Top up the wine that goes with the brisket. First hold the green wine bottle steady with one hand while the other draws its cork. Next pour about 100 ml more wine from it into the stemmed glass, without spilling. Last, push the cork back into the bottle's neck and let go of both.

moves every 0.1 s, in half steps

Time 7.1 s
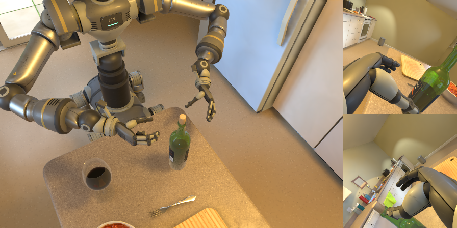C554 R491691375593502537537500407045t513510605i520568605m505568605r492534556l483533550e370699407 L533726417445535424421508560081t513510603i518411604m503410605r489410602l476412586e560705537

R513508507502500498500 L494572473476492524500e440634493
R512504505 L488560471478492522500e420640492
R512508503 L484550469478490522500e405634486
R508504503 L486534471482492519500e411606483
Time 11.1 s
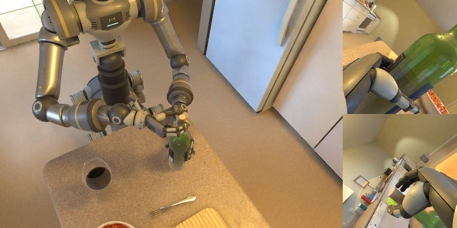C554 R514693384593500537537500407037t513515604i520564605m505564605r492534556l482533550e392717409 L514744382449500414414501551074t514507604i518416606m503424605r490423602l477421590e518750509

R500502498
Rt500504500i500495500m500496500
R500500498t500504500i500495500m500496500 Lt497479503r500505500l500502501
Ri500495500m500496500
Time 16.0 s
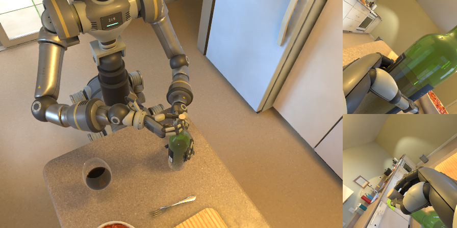C554 R513693384593500537537500407014t513527604i520554605m505554604r492533551l483533546e392717409 L514744382449500414414500551075t513508604i518416606m503425605r490424602l477422590e518751509

Rr500500498l500500498 Li499505501r500504501l501502501
hold
Lt498473503i499508502m500507499
R500500500r500501499l500501499 Lt499455499i499518502m500512498r500506500l501503501
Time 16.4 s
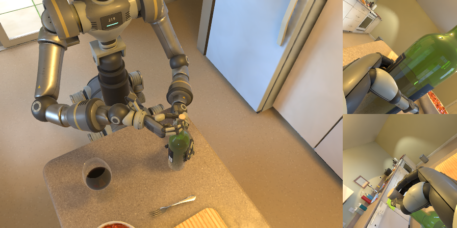C554 R513693384593500537537500407014t513527604i518554605m505554605r492533549l482533545e392717409 L514744382449500414414500551075t513508604i517416606m503425605r490424603l478422591e518751509

R500498500 Lt500443494i499524502m500516497r500507500l501504501
R502494500 Lt500443493i500524501r500508500
R502488500t507541472r499501499l500501499 Lm500518497r500509500l500506502
R500482500
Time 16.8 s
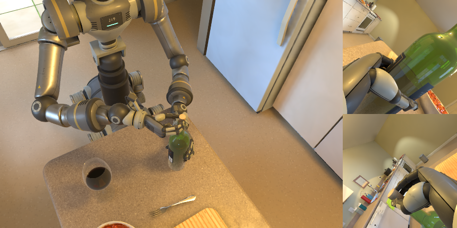C554 R513692383593500537537500407014t511527604i518554605m504554605r492534548l482534544e392717409 L514744382449500414414501551067t514503605i517422607m503425606r490424603l478422590e518751509

R498476500 Lr500510500
R498468502
R498462502m500477487r500501499
R498464502
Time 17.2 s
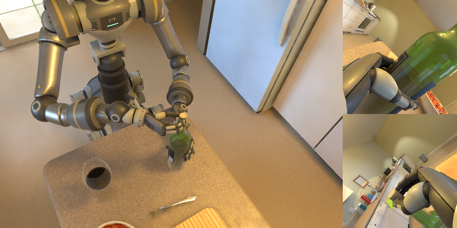C554 R513689383593501537537501407014t509528603i517554605m504554605r491535548l482535543e392715408 L514743382449499414414502551065t514502605i518423607m503425606r490424603l479423591e518750509

R498466502
R500502500
hold
hold
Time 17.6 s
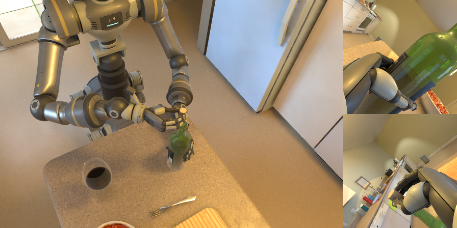C554 R513684384593499537537500407013t510528603i518553605m505554605r491536547l482535543e392713407 L514745382449500414414501551066t512502605i517422607m502424606r489424603l478424591e518751509

hold
hold
Lm501519496l499503501
hold
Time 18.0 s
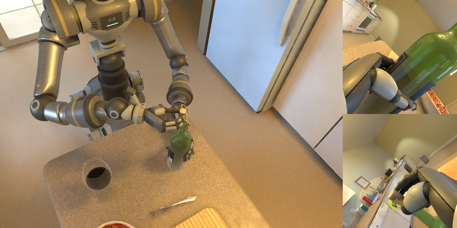C554 R513685384593500537537500407013t510528603i518553605m505554605r491536547l482535543e392713408 L514744382449500414414500551066t512502605i517422607m502424606r489424603l478424591e518751509

R502504498
hold
hold
Lt503448493l498503501
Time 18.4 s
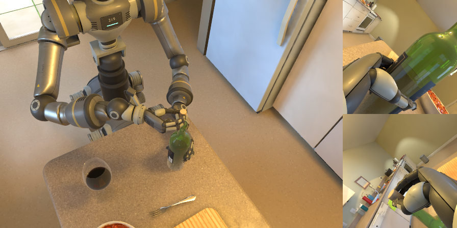C554 R513685383593500537537500407013t510528603i518553605m505554605r491536547l482535543e393713408 L514744382449500414414500551066t512502605i517422607m502424606r489424603l478424591e518751509

hold
R500492500t508536478i499480492m499480490
R500482500t506530485i499484494m500484493
R500474500t505525489i498488496m498486494
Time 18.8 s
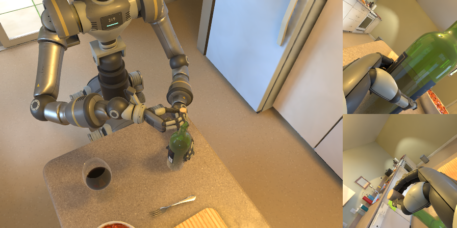C554 R513683383593500537537500407013t509528603i522552605m509555605r491536547l482535543e393712407 L514744382449500414414501551066t513502605i517422607m502424606r489424603l477424591e518751509

R500474500t506522491i496491497m495487494
R500480500t507520492i498492497m497488494r500501500
Rt507518493m499489495
Rt505517494i499492497m500490496
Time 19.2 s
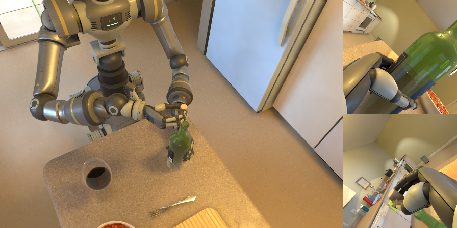C554 R513679383593500537537500407015t511527604i520554605m505555605r492536547l482535543e393710406 L514744382449500414414501551066t514502605i517422607m502424606r489424603l477424591e518751509

Rt504516494m500491496
Rt502515495m500492497
hold
Ri498492498 Lt500449493m501520496r501510500
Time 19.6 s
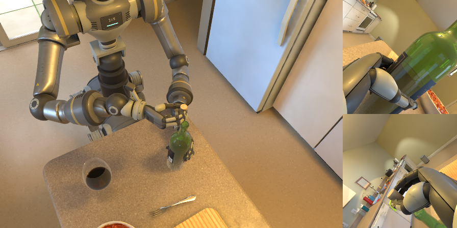C554 R513679383593500537537500407015t512526604i520554605m506554605r492536547l482535543e393710406 L514744382449500414414500551066t514502605i517422607m502424606r489424603l477424591e518751509

R500498500t502515495m499493497
Ri499493498
hold
hold
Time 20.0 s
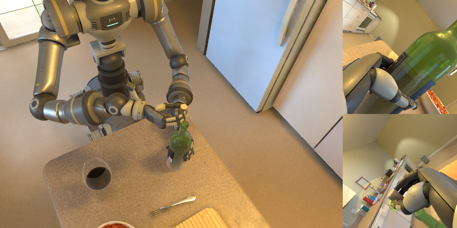C554 R513679383593500537537500407016t512526604i520554605m505554605r492536547l482535543e393710406 L514744382449500414414500551066t514502605i517422607m502424606r489424603l477424592e518751509

R479500506
R457498513
R434496517
R422498522 L500498500
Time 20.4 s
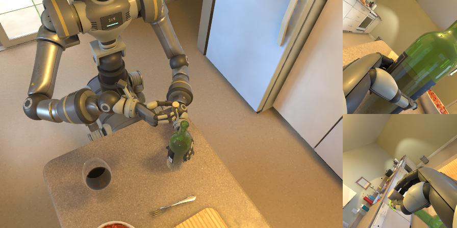C554 R505679386593500537537500407016t512526604i520554605m505554605r492536547l482535543e385711407 L514744382449500414414500551066t514502605i517422607m502424606r489424603l477424592e518751509

R414506525 L500484498
R410518525t501514495 L496468494500500498500
R414536525 L489448483499500490500
R420550524 L482440474499502482500
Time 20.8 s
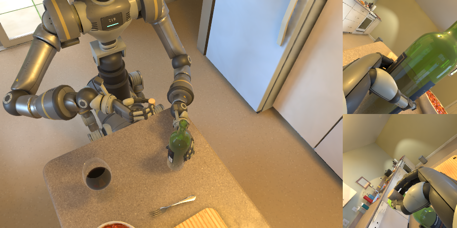C554 R486683391593500536536500407016t511526604i520554605m505554605r492536547l482535543e365712413 L514740380449502414414503551066t512502605i517422607m502424606r489424603l477424591e521748507

R430566521 L476448468500502474500
R438576517 L477460464499502468500e515470457
R442580517 L473468460499502464500e510472455
R447578516 L475470460499500464500e508472454
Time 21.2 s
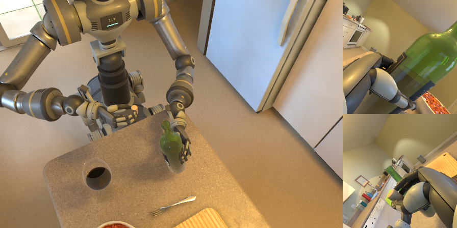C554 R474696394593500536536500407016t511526604i520554605m505554605r492536547l482535543e349713423 L509732374449511415417519552066t512502605i517422607m502424606r489424603l476424591e524742498

R455572514 L473474462501502464500
R461564513 L475476464501502464500
R469548510 L477480464499500464500
R477534506 L475484464499502464500
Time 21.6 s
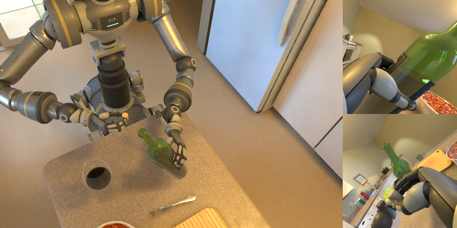C554 R463712397593500537537500407016t511526604i520554605m505554605r492536547l482535543e341713430 L503728364454525415427544552066t512502605i517422607m502424606r489424603l476424591e524737489

R488518503 L475484464501502464500
L479486466501500464500i500519501r502509500
R500500502 L476488468499502464500
L476488470499502464500
